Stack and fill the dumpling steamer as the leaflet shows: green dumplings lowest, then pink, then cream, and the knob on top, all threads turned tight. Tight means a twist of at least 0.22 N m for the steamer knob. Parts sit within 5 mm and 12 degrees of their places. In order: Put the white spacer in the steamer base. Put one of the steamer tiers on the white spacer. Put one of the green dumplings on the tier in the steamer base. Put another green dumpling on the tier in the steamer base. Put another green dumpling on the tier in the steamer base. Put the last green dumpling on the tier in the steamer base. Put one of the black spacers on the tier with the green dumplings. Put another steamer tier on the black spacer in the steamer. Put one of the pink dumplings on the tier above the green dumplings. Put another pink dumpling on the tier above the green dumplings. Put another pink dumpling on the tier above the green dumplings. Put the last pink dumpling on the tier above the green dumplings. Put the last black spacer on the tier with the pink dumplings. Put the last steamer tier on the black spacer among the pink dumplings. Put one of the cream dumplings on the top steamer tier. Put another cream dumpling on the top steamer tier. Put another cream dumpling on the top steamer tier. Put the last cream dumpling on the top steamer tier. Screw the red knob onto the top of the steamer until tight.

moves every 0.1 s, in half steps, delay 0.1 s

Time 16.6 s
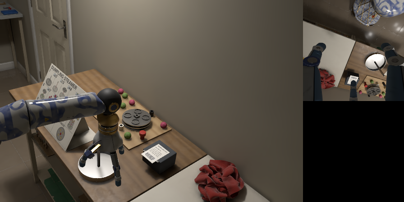C532 R477670426500600500449500586142t500418647i571541647m429541647e407611384

hold
R500494500
R500480500e500482500
R500464500e500464500
R500452500e500454500
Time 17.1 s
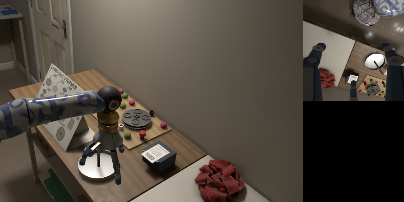C532 R477666426500600500449500586142t500418647i571541647m429541647e407607384

R500448500e500456500
R500452500e500458500
R500458500e500458500
R500464500e500458500
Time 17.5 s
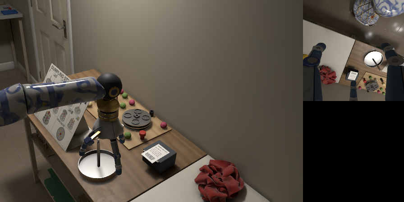C532 R477656426500600500449500586142t500418647i571541647m429541647e407598384

R500476500e500462500
hold
hold
hold
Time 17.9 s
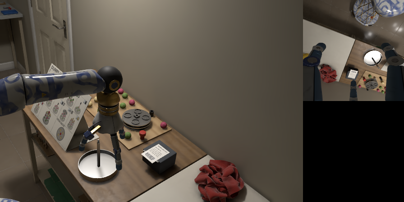C532 R477653426500600500449500586142t500418647i571541647m429541647e407593384

hold
hold
B500501500
B502506501
B505512502
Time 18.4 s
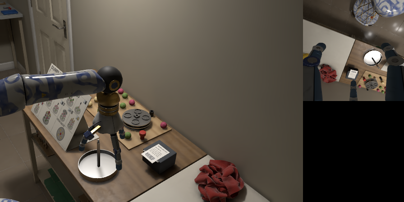C532 R476653427500600500448500586142t500418647i571541647m429541647e407593385

B508519503
B510526504
B512533505
B514540507
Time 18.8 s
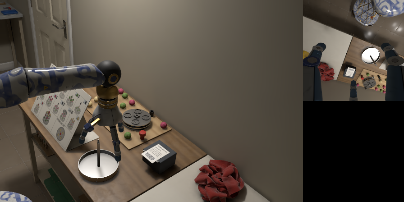C532 R474653440500600500447500585142t500418647i571541647m429541647e405593397

B517546508
B519550508
B521554509
B522560510
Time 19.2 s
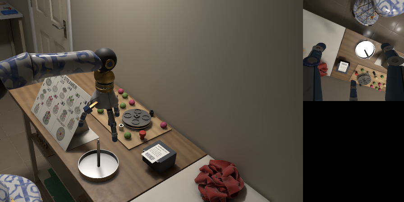C532 R468653464500600500445500584142t500418647i571541647m429541647e400593420

B523563510
B524565510
B525567511
B525569511
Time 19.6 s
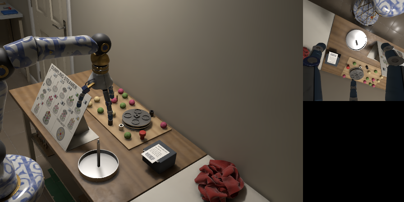C532 R460653496500600500443500582142t500418647i571541647m429541647e393593449

B526569511
B526568511
B525568511
B524566511
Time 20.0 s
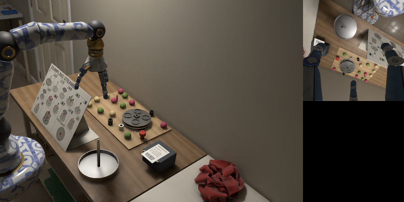C532 R450653530500600500440500580142t500418647i571541647m429541647e385593481

B523563511
B522559510
B521555509
B519551508
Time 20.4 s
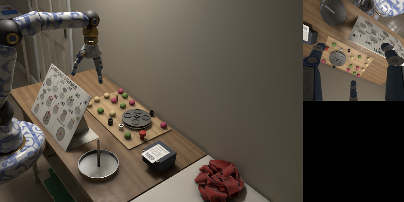C532 R441653556500600500438500578142t500418647i571541647m429541647e378593502

B517546507
B515540506
B513534506
B510527505
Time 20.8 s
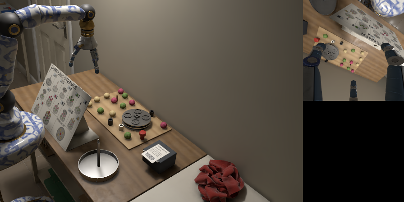C532 R433653577500600500436500577142t500418647i571541647m429541647e372593523

B508520503
B505513502
B502506501
hold
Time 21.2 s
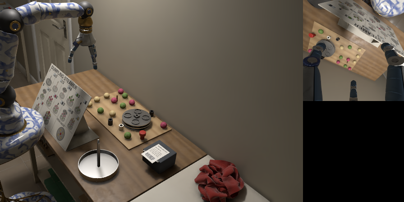C532 R430653586500600500436500577142t500418647i571541647m429541647e368593533

hold
hold
hold
hold
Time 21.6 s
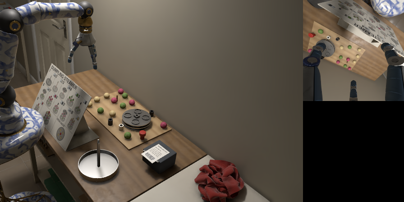C532 R430653586500600500436500577142t500418647i571541647m429541647e368593533

hold
E487500
E461500
E427500
E395500
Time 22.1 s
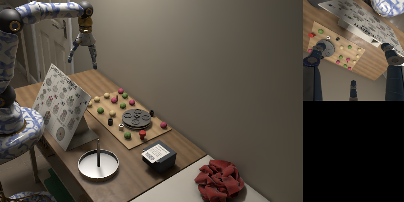C532 R430653585500600500436500577142t500418647i571541647m429541647e368593533

E371500
E361499
E366499
E385499
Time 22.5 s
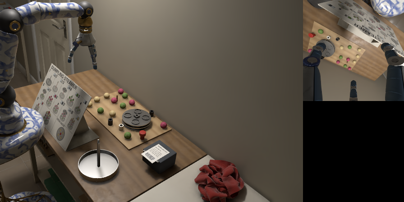C532 R430653585500600500436500577142t500418647i571541647m429541647e368593533

E417500
hold
hold
hold
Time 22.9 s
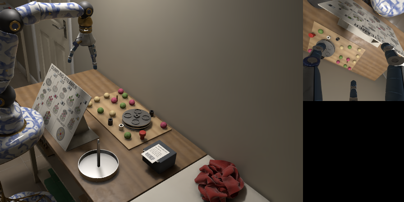C532 R430653585500600500436500577142t500418647i571541647m429541647e368593533

hold
hold
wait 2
R510504495500510500500t500504500i496498500m504498500
R521510490502520498500t500510500i492495500m508495500
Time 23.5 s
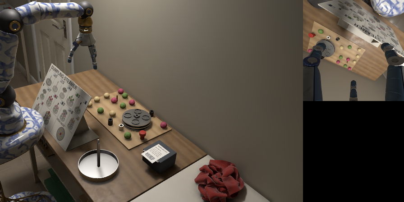C532 R430653585500600500436500577142t500418647i571541647m429541647e368593533

R529522486502528498500t500512500i490494500m510494500
R533536484502532498500t500510500i491495500m509495500
R537546485502534498500t500507500i491495500m509495500
R537548485502534496500t500506500i491495500m509495500
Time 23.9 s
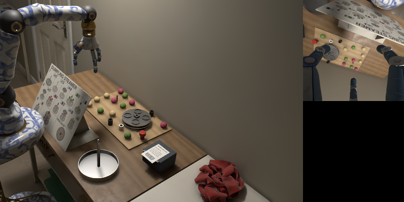C532 R437659582501600501454499589121t500431647i559534647m441534647e372594533

R535550483504534496500t500505500i491495500m509495500
R535550483504536496500t500506500i491495500m509495500
R535550483504536498500t500507500i491495500m509495500
R535550485504534498500t500508500i491494500m509494500
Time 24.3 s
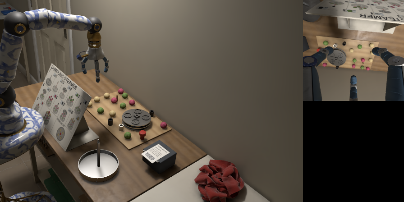C532 R445670579503600503479497598101t500438647i549528647m451528647e376596533

R535550483504534496500t500508500i490494500m510494500
R537550483504534496500t500508500i490494500m510494500
R535550483504534498500t500508500i490494500m510494500
R535550485504534498500t500508500i489494500m511494500
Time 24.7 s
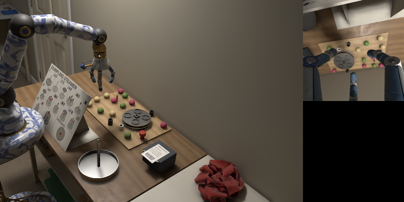C532 R453681576505600505504495600077t500448647i538522647m462522647e382598533

R535550483504534498500t500510500i489494500m511494500
R535550483504534498500t500512500i489494500m511494500
R537550483504534498500t500512500i495497500m505497500
R537550485504536498500t500513499i496498499m504498499
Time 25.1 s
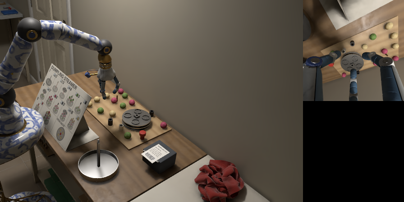C532 R459690572507600506526492596054t500458647i527516647m473516647e387600533

R535550485506536498500t500503499i495497498m505497498
R535552483506534498500t500510497i485491494m515491494
R535552483506534498500t500504500i499500500m501500500
R535554485506534498500t500503501
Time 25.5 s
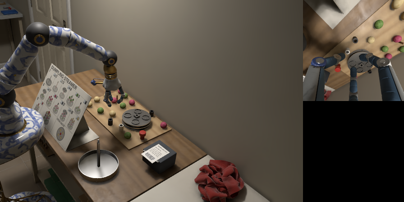C532 R468703569509599508553488584030t500471645i517510644m483510644e396606534

R535556485506534498500t500499501i505503502m495503502
R533554484504532500500t500501500i504502501m496502501
R525546488504524500500
R517536493504516498500
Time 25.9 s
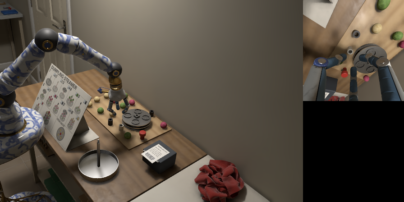C532 R475713566511599509570486570035t500472646i521512646m479512646e402611535

R508520495502508498500
hold
hold
R498500500
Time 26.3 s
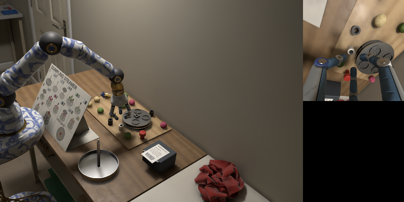C532 R477718565512599510575484564037t500473646i523513646m477513646e405613535

R500504500
R502522500
R504544498
R504560498
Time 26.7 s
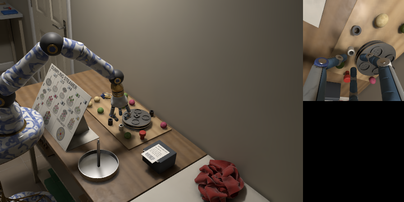C532 R478723565512599510575484564037t500473646i523513646m477513646e407615536

R502564498
R500554500
R500538500
R500518500
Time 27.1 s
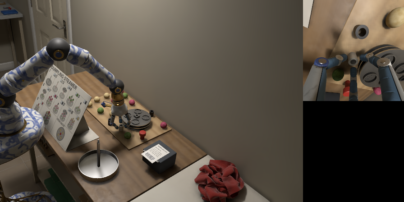C532 R478734564511599510575485564037t500473646i523513646m477513646e411620537

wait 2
Rt500502500i499499500m501499500
Rt500504500i497498500m503498500
hold
Rt500504500i497498500m504498500
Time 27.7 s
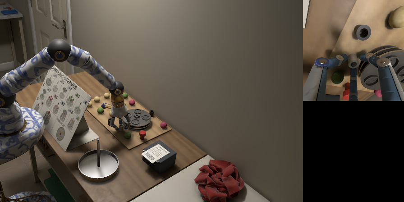C532 R478735564512599510575484564034t500475646i522513646m478513646e412621537

Rt500504500i497498500m504498500
Ri497498500
Rt500504500i496498500m504498500
Rt500504500m504498500
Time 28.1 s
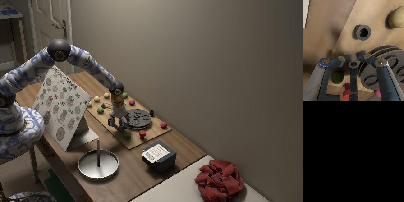C532 R478735564512599510575484564024t500480646i518510646m483510646e412621537

Rt500499500i499499500m501499500
Rt500502499i496498498m503498498
Rt500505497i492495496m507495496
Rt500509496i489494494m510494494
R500498498i490495495m510495495
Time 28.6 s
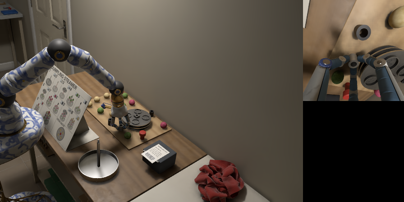C532 R478735564512599510575484564022t500481646i516509646m484509646e412621537

R501484492i491495496
R499468482m509495496
R501456460
R503450436
